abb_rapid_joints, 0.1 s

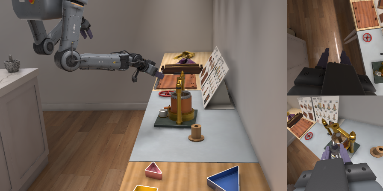R joints -21 -4 10 107 -5 -29 8, 470 -298 307, 83 -7 -56, -17 -98 -13, 31. L joints 8 3 16 115 3 -90 -2, 529 402 476, 52 17 -84, 30 -95 0, 40. Torso joints 729. Base. Camera -842 -1476 758, 67 67 -30, 69 -72 -5
T_ROB_R: MoveAbsJ [-21.4,-4.1,9.6,106.8,-5.2,-29.2,8.3], vmax, fine, tool0;
T_ROB_R: g_MoveTo 30.9;
T_ROB_L: MoveAbsJ [7.8,3.2,16.3,114.6,3.1,-90.1,-1.9], vmax, fine, tool0;
T_ROB_L: g_MoveTo 39.9;
Set_torso [729.2];
Set_base [0.0,0.0,0.0];

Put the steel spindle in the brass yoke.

T_ROB_R: MoveAbsJ [-16.9,-2.1,9.4,104.3,-5.1,-22.9,6.7], vmax, fine, tool0;
T_ROB_R: g_MoveTo 0.1;
T_ROB_L: MoveAbsJ [7.9,3.2,16.3,114.5,3.1,-90.1,-1.8], vmax, fine, tool0;
Set_base [0.3,0.0,0.0];
